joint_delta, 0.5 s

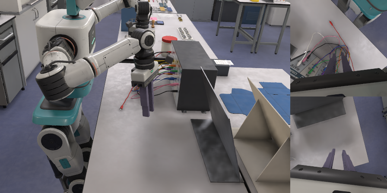R joints 120 79 -100 115 -83 102 -120, 390 -399 1072, 12 -6 -99, -42 -91 0, 30. L joints 113 33 -94 113 111 -91 -50, 374 105 1068, 1 1 -100, -77 64 0, 21. Torso joints 383. Base. Camera 323 -1235 1593, 6 87 -48, 100 -3 5

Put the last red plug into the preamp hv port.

R500500500500500500499500 L451388457568453687906500
